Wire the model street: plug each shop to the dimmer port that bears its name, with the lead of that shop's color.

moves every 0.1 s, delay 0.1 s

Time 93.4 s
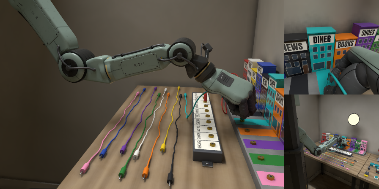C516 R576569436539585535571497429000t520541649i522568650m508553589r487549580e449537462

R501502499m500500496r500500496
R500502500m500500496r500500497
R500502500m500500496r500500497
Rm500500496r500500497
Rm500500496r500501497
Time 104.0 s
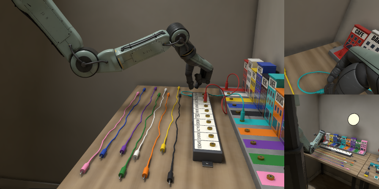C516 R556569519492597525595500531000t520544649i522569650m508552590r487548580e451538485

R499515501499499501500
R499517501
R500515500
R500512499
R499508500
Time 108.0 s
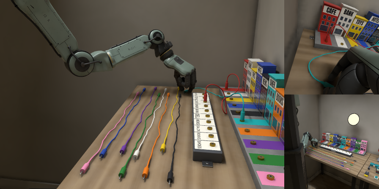C516 R551578539515597521580501440008t519536648i521575650m508552590r487548580e440542504

R499507500i500501500
hold
Rt501500501i500501500
Rt501501501i500499500
Rt500504500i500495500
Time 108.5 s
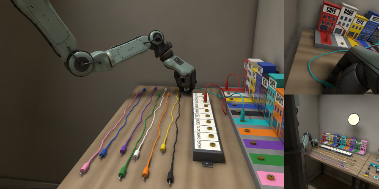C516 R551578539515596522580501440008t519537649i521576650m508552590r487548580e440542504

Rt500505500
Rt500505500i500495500
Rt500506500i500495500
Rt501507500i501495500
Rt501508499i501494500
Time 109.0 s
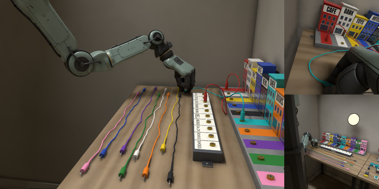C516 R551578539515596522580501440002t519539650i522569651m508552590r487548580e440542504

Rt501509499i501494500
Rt500506498i500498499
Rt501509497i501495497m500500498r500500499
R500507500t501511497i501493497m500499496r500500497
R500500499i501494498r500500496
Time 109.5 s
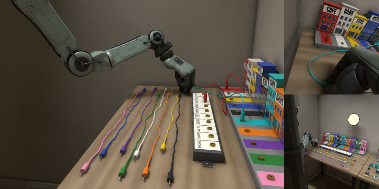C516 R551578539515596522580501440000t519541649i522565650m508552589r487548579e440542504

R501491499499498500500m500500496
R502481499499491499500t500508498i501493498m500500496r500500497
R501475499500483499500t500505499r500501497
R500475498500478500500t501505498i501495498m500500497r500501497
R501478498500476500500t501507498i501494498m500500497r500501497
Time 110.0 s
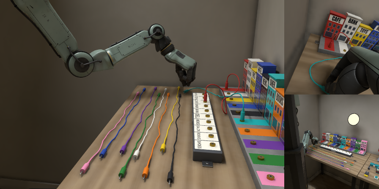C516 R551570538511597523590500455000t520548648i522563649m508552583r487549573e440542502

R501480498501475500500i501493498m500500496r500501497
R499482497501476500500r500501497
R497494495501476500500m500501497r500501497
R496507494501475500500t500505499i500496499m500501497r500501497
R498517495500476500500t500502499i500499499m500502499r500501500
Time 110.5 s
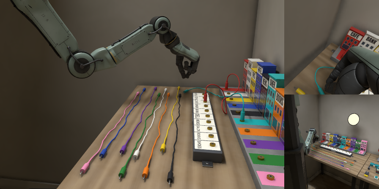C516 R550563537499597526600500502000t520548648i522562650m508552578r487550569e444542496

R500521497500478500500i500499499m500500502r500500502
R500514499501486500500m500500504r500499504
Rt500503499
R499500500m500500503r500499502
hold
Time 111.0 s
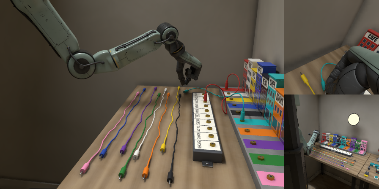C516 R549569536492596526596500528000t519547648i522563649m508553580r487550572e445541492

Rr500500501
hold
R501492495t500501500i500499500m500500501r500500502
R503480488t500495500i499506501m500500504r500499504
R505474484t500490501i498511501m500500507r500499506
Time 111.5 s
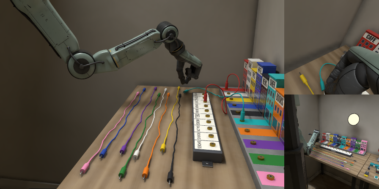C516 R549566534493596526596500527000t519547648i522564650m508553582r487550574e445541491

R505473484t500490500i498511500m500500506r500499505
R503482489m500500503
R502493496t500497500m500500501
hold
R500500501i500501500
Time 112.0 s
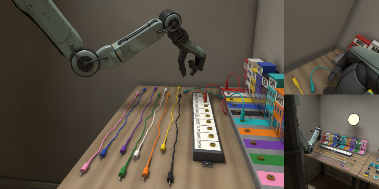C516 R551557528493596526596500527008t519537648i521575650m508553589r487548579e450539489

hold
R500505505500503500500
R500512512500509500500
R499513513500515500500
R498509509500520500500
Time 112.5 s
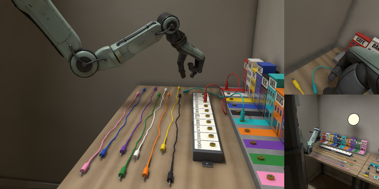C516 R551560532495596526598500518009t519536649i521576650m508553589r487548579e448540491

R498506505499523500500
R499504505499524499500
R498505505500524499500
R498506506500523500500
R499505506499523500500
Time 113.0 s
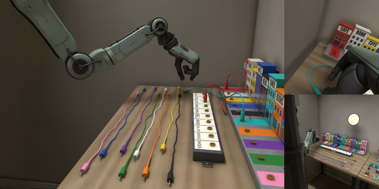C516 R551564535507596526597500474009t519536649i521576650m508553589r487548579e442543497

R499505506499523500500
R499510507499520500500
R499517508499515500500
R499515506500509500500
hold
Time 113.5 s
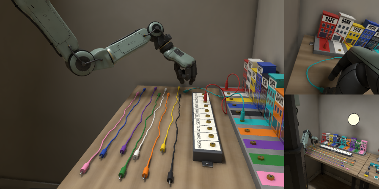C516 R551570538515597521581500441009t519536649i521576650m508553589r487548579e441541504

hold
R500511500500499501500
R500522500500498501500
R500523500
R500517500
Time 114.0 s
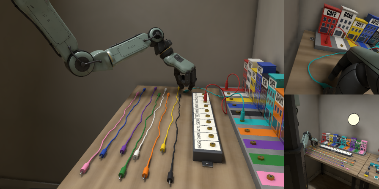C516 R551577539515597521581500442009t519536649i521576650m508553589r487548579e440542504

R500509500
hold
hold
Rt500501500i500499500
Rt500504500i500496500
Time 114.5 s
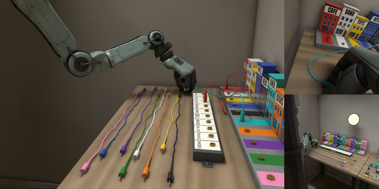C516 R551578539515596522581501442009t519536648i521576650m508553589r487548579e440542504

hold
Rt500505500i500496500
Rt500505500i500496500
Rt500506500i500496500
Rt501507499i501495500
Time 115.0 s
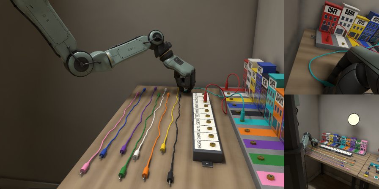C516 R551578539515596522581501442004t519538649i521570650m508553589r487548579e440542504

Rt501508499i501495500
Rt501508499i501495500
Rt500503499i500499499
Rt500507498i500496498m500500499r500500499
Rt501509497i501494497m500500496r500500497
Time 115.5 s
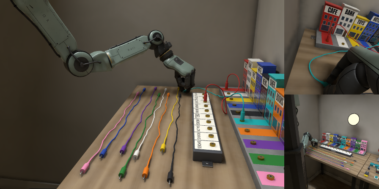C516 R551578539515596522581501442001t519540649i522566650m508553589r487548579e440542504

R500506499i501495499r500500496
R500500499m500500496
R501491499499498500500t500508498m500500496r500500497
R502482499499491500500i501494498m500500496r500501497
R502478499500483500500t500504499m500500496r500501497
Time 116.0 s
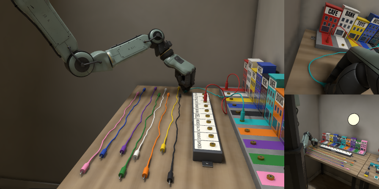C516 R551576539514597521583501444000t520546648i523563649m508553583r487548574e440542504

R502479499500478500500t500504499i500496498m500500497r500501497
R503481499500476500500t499497501i499502501m500500508r500499507
R505483498501476500500t500501501i500500501
R506484498501476500500t500502501
R507486497501476500500t500504500
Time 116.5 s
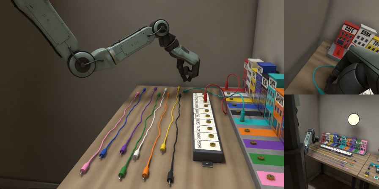C516 R552565538503597525599501484000t519546648i522564650m508553588r487548579e443541499

R509488496501476500500t500501500
R511495496500478500500t501505498i501494498m500500499r500500499
R508499497500487500500t500503499i500495499m500500496r500500497
R502501499501496500500t500504499r500500496
Rt500503499m500500496r500500496
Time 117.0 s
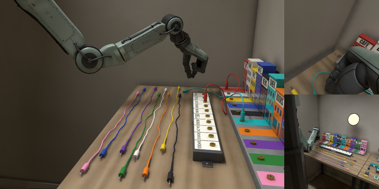C516 R556561537494597525598501519000t519547649i522563650m508553587r487548578e452537494

Rt501504499i501496499m500500497r500501497
Rt501505499i501496499
Rr500501499
R497502501500505500500t500502499i500499499m500500501
R493504502500512500500t500496499i499507500m500499504r500499503
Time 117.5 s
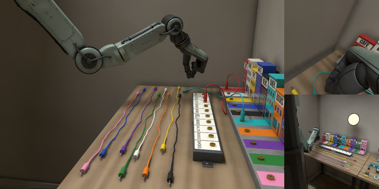C516 R556561537495597526598500518000t519547649i523562650m508553583r487549574e452537494

R492505503500518500500t500491499i497516501m500499506r500499505
R494506502500522500500t500491500i498514500r500499505
R495506501499524500500
R495506502499525500500
R495505502499525500500
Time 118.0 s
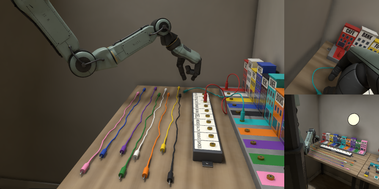C516 R553564538505597526598501479007t519537649i521576650m508552589r487548579e444541498

R495506502500524500500
R496511502500521500500
R496516502499517500500
R497512502499511500500
hold
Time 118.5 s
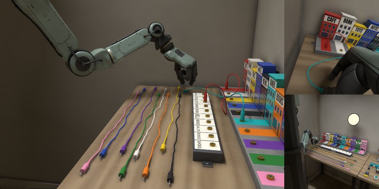C516 R551570538515597522582500443008t519537649i521576650m508552589r487548579e441541504

hold
hold
R499511500
R499522501500501500500
R499522501
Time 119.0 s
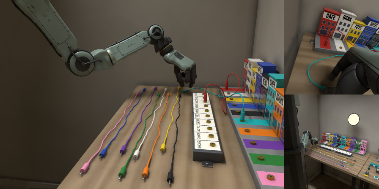C516 R550574539515597521581500442008t519537649i521576650m508552589r487548579e441542504

R499515500
R499507500
hold
hold
R500503500t500503500i501495500
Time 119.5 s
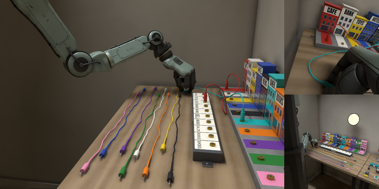C516 R550578539516596521581500441008t520537649i521576650m508552589r487548579e439542504

R500501500t500505500i501494500
Ri501493500
Rt500505500i501494500
Rt500505500i501494500
Rt499505500i500494500
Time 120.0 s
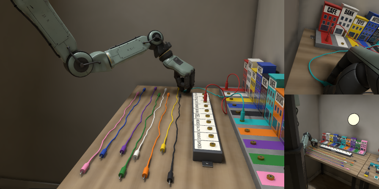C516 R550578539515597521581500441000t520541649i522568651m508552589r487548579e439542504

Rt499502499i500497499
Rt500505498i501494497m500500499r500500499
Rt500507498i501492497m500500496r500500497
Ri501494497r500500496
Rm500500496
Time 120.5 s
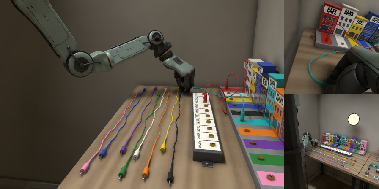C516 R550578539515597521581500441000t520542649i522566651m508552587r487548577e439542504

R500501500499499500500m500500496r500500497
R502501499499494500500m500500496r500500497
R504501499500488500500
R505501498500481500500t501507498m500501497r500501497
R506501497500477500500
